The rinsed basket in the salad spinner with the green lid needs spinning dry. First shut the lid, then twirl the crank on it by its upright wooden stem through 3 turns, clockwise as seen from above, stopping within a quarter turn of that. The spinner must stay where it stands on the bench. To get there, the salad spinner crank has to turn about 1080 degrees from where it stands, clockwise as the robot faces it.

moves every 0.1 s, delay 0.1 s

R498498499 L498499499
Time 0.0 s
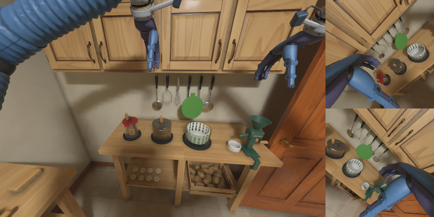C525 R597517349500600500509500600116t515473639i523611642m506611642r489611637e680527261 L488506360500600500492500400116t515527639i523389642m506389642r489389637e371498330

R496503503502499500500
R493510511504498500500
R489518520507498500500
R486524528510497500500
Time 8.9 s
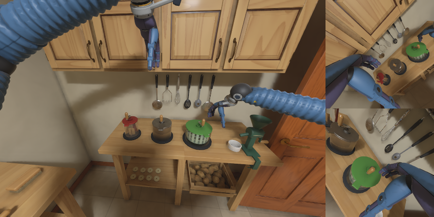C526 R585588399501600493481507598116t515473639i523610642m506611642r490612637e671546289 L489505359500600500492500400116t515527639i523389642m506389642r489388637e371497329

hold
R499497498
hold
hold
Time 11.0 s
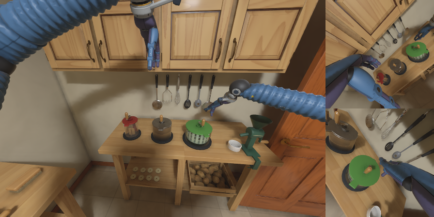C526 R585588400502600492481509598000t555605601i530636633m505553630r488580639e671545290 L488505359500600500492500400116t515527639i523389642m506389642r489388637e371498329

Rt482488506m501477439r503448423
Rt492493502i500494503
Rt496496500m500501494
Rr500501497
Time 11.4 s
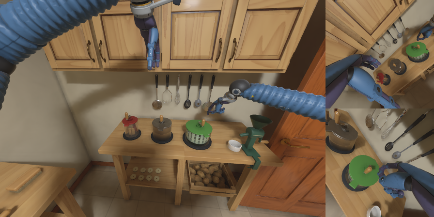C526 R585587400502600492481509598000t535590607i530619642m506531568r491528562e671545290 L488505359500600500492500400116t515527639i523389642m506389642r489388637e371498329

R498507499
R497522500
R495529498e499509503
R493527496
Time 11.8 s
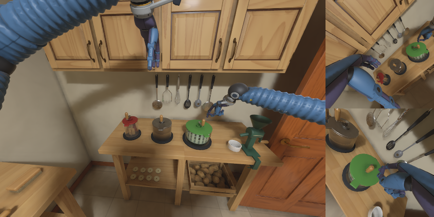C526 R584597400502600491481509598000t534590607i530619642m506531568r491529562e671548290 L488505359500600500492500400116t515527639i523389642m506389642r489388637e371498329

R493516494
R493506493
R491499494
R488498494
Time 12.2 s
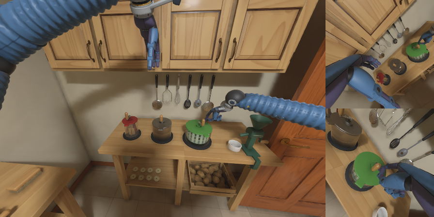C526 R582600398502600492481509598000t534590607i528619642m506531568r491529562e671549290 L488505359500600500492500400116t515527639i523389642m506389642r489388637e371498329

R484498494
R480498494i502499500
R477498498
R475498502i503500500
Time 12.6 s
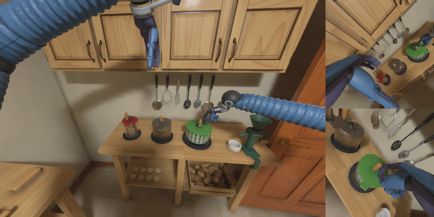C526 R575600397502600492482509598000t534590607i528618642m506531568r491529562e668549294 L488505359500600500492500400116t515527639i523389642m506389642r489388637e371498329

R475498507
R475498512i503501500
R479498518i502501500e482498524
R484498522e482498523
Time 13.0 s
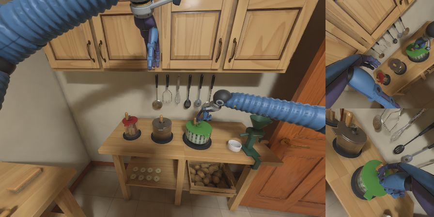C526 R565601402502600491481509598000t534590607i530615643m506531568r491529562e662549302 L488505359500600500492500400116t515527639i523389642m506389642r489388637e371498329

R490498526i501504499e483498520
R496499527
R504500526i499504498
R510494525i499504498
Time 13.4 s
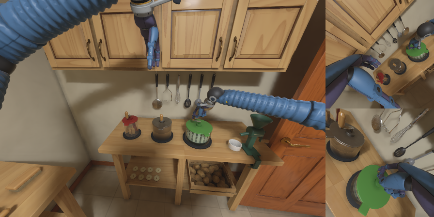C526 R564599413502600491481509598000t534590607i532617643m506531568r491529562e657546309 L488503359500600500492500400116t515527639i523389642m506389642r489388637e372497329

R517496521i498504498
R522498517
R525499511i498502499
R527499504i498501500
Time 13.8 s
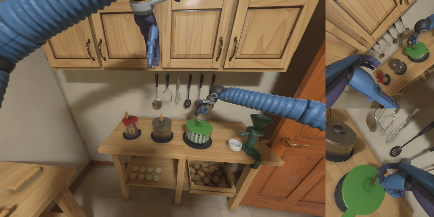C526 R572599421502600491481509598000t534590607i531620641m506531568r491529562e657548309 L489504359500600500492500400116t515527639i523389642m506389642r489388637e372497329

R528498498i498500500
R527498491
R524498485i497498501
R520498479e514499482
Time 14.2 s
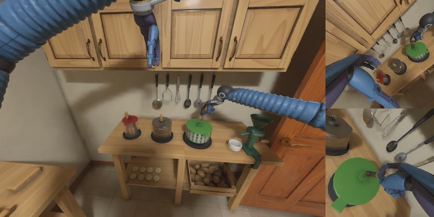C526 R584599419502600492481509598000t534590607i530621641m506531568r491529562e663549302 L489504359500600500492500400116t515527639i523389642m506389642r489388637e372497329

R514498475i498497501
R508497472i498495502
R501501470
R494499471i500495502
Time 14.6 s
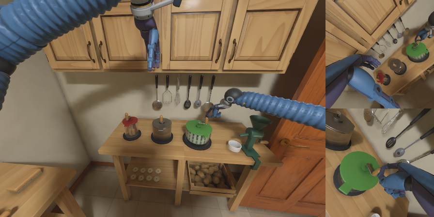C525 R588601408502600492481508598000t534590607i528620641m506531568r491529562e669550293 L488506359500600500492500400116t515527639i523389642m506389642r489388637e371498330

R487498474i500495502
R482497477i501496501
R476497482
R472498487i502499500
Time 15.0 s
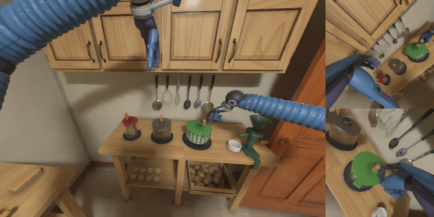C525 R581601399502600492482508598000t534590607i527615643m506531568r491529562e670550291 L488505359500600500492500400116t515527639i523389642m506389642r489388637e371498330

R470498494e490495515
R470498500i503501500e487496520
R472498507e484499523
R474495514i502503499
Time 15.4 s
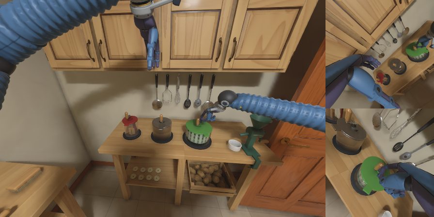C526 R569600399502600492481508598000t534590607i529613644m506531568r491529562e666548298 L488504359500600500492500400116t515527639i523389642m506389642r489388637e371497329

R480502518
R485497523i501505498
R491497526i501506498
R497498527i501507498
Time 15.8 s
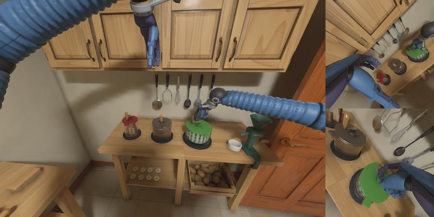C526 R563600408502600491481509598000t534590607i531616643m506531568r491529562e659547307 L489504359500600500492500400116t515527639i523389642m506389642r489388637e372497329

R503498525
R508498522i499504499
R510498517i499501499
R511498512i498500499
